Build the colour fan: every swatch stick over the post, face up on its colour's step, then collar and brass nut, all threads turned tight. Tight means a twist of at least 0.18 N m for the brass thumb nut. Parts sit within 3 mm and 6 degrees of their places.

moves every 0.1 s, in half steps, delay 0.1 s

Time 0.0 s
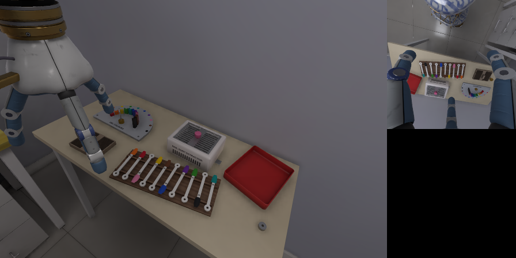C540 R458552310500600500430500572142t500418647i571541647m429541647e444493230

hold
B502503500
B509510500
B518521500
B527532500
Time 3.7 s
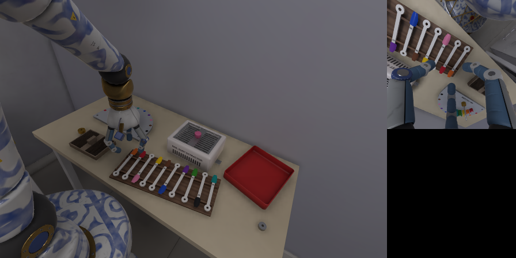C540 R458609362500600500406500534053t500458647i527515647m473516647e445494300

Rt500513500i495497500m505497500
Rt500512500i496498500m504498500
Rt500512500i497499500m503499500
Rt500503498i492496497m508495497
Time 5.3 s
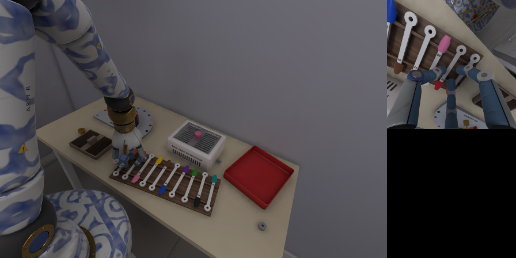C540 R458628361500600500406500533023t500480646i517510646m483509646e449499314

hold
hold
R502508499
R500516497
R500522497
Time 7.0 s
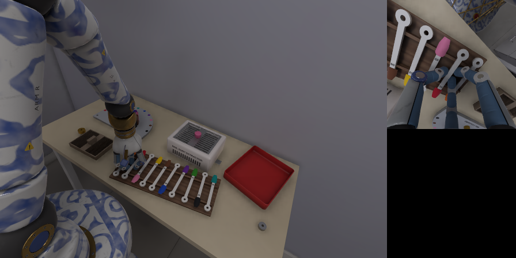C540 R458632361500600500406500533012t500484647i511507646m489507646e450501318

R495418511500482500500i498497499m502497499
R485410530500470500500t500504498
R473420551498460501500
R460446575497456500500
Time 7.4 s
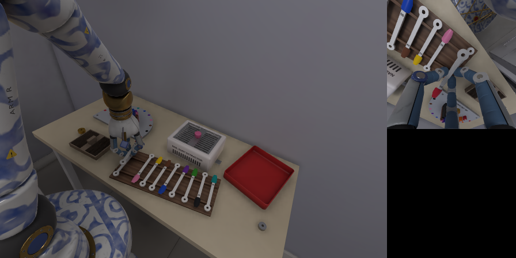C540 R456616365500600501402500518011t500485647i510507646m490507646e447496307

R453470590500456500500
R450488599500456500500
R450498599500456500500e496532574
R448502600500456500500i499497499m501496499
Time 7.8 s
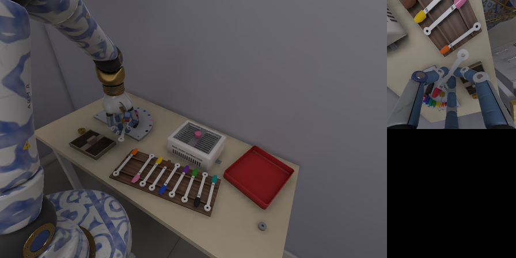C540 R446610383500600499401500487011t500485647i510507646m490507646e447499315

R447502599501454502500
R448500600503456500500
R449500597503456500500
R447500599503456500500
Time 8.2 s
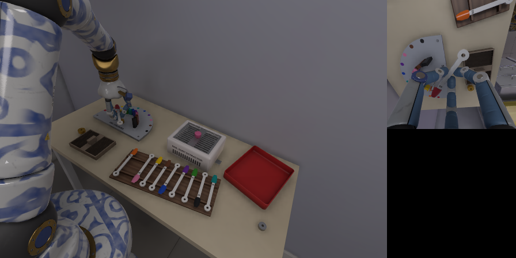C540 R435610404500600499410500456011t500485647i510507646m489506646e446508331

R449500597503456500500
R451500593502460499500
R457502584500464500500
R468510562501472502500
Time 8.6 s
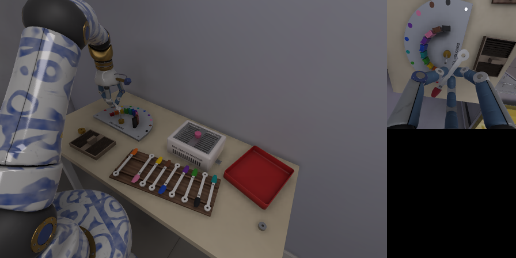C540 R425610423501600499427500431011t500485647i510507646m489506646e443521346

R480516541503480500500
R489512520
R496508508
R500506500i500497499m501497499
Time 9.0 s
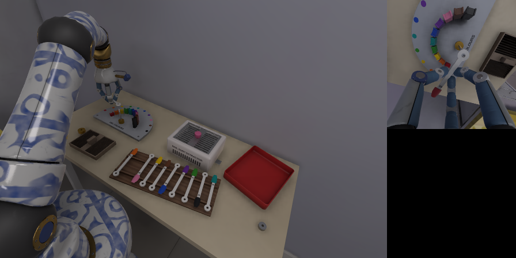C540 R421613431500600500436500423011t500485647i510507646m489506646e440531354

hold
R500502500
hold
hold
R500506497502496503500
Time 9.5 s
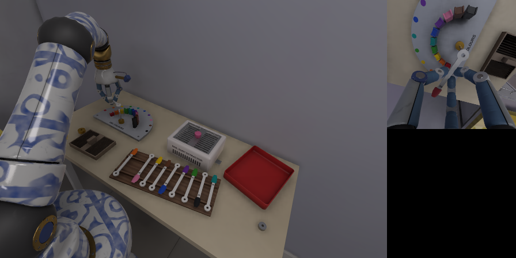C540 R421613431500600500436500423011t500485647i511507646m489506646e440531354

R500512493505492504500
R500512493
R499508496501498502500
R502508499
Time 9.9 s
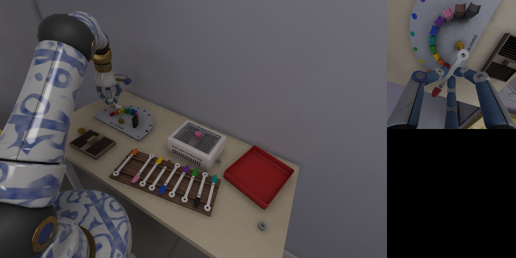C540 R421615430498600502439501421011t500485647i511507646m489506646e442530353

R502508499
hold
R500502500
hold
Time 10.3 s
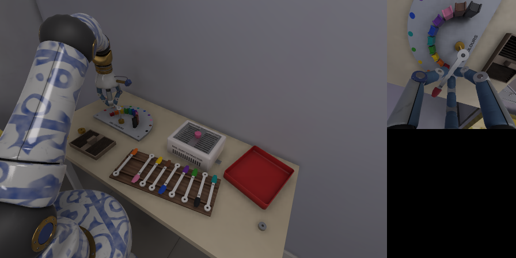C540 R421617430498600502439500421011t500485647i511507646m489506646e442530353

hold
R500510500
R500524500
R500542500
R500552500
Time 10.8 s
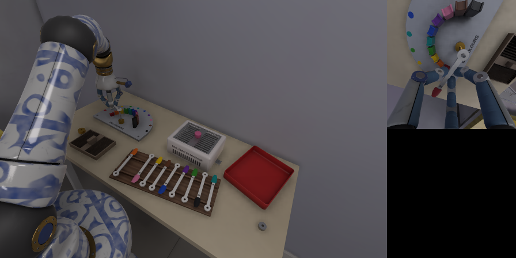C540 R421619430498600502439500421011t500485647i511507646m489506646e442531354

R500550500
R500538500m501498499
R500522497t500501500i500499500m500499500
R500510500t500499500i501500500m499500500
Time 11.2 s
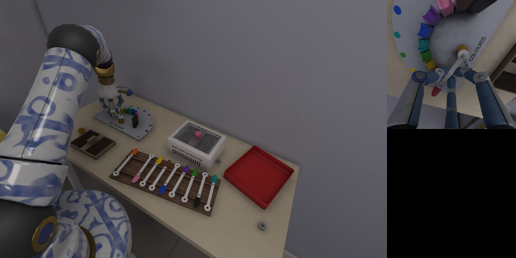C540 R421629430498600502439500421011t500485647i511507646m489506646e442535356

Rt500499500i501501500m499501500
Rt500498500i502501500m498501500
Rt500498500i503501500m497501500
Rt500497500i503501500m497501500
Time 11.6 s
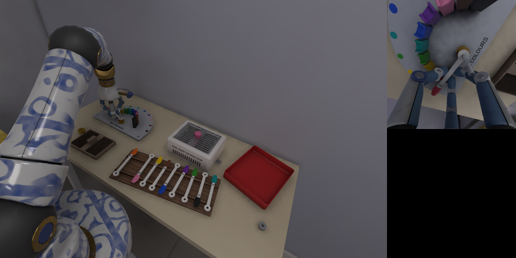C540 R421630430498600502439500421014t500483647i512508646m488507646e442535356

Rt500499499i503501500m497502500
Rm497502500
hold
R500498500
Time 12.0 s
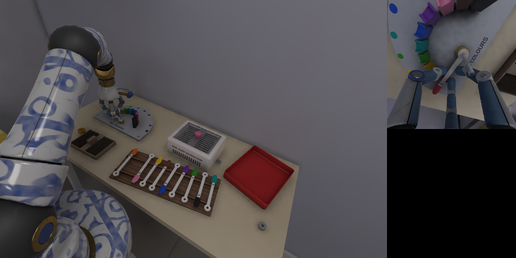C540 R421630430498600502439500421020t500481646i515509646m485509646e442535356

R500486500
R500466497i501501500
R502434496500506500500
R505412489500514500500
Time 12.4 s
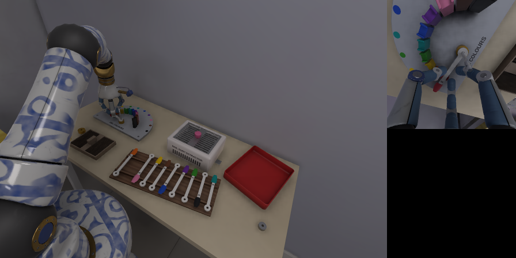C540 R421627430498600502439500421022t500481646i516509646m483510646e442534355

R517416461500528500500e500432451
R530438428500540500500
R540466403499548498500
R545488394497548500500
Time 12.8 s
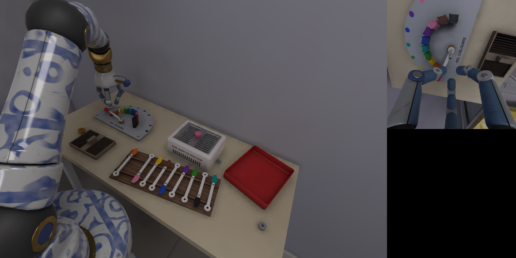C540 R424612422498600503425501433022t500481646i516510646m483510646e443521346

R550500391496548501500
R548500390496548501500
R548502390497550500500
R546502389497550500500
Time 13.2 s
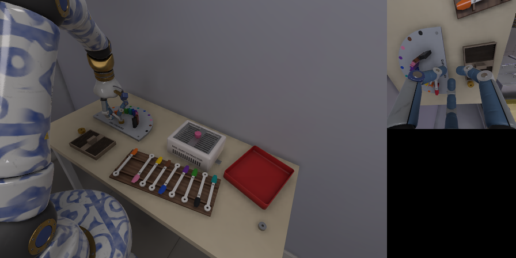C540 R434610400499600502407500463022t500481646i516510646m483510646e445506329

R548502388497548500500
R548508390496548501500
R543530398496548501500
R538554412496548501500
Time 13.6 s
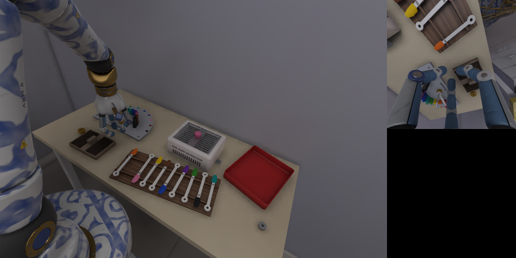C540 R443611378500600502400500497022t500481646i516510646m483510646e445498312

R528570439497544500500
R516574467498536501500
R507560485498524501500
R501538494500512500500
